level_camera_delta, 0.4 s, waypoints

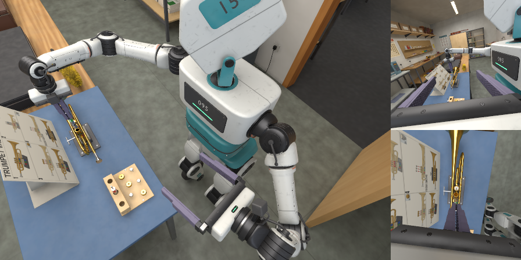R -510 772 575, 0 100 0, 85 0 52, 4. L -1 545 226, -73 13 67, 68 6 73, 128. Base. Camera 995, 4 83 56, 100 -4 0

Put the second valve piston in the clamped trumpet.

R487500516501507500496 L500500500 B500500500
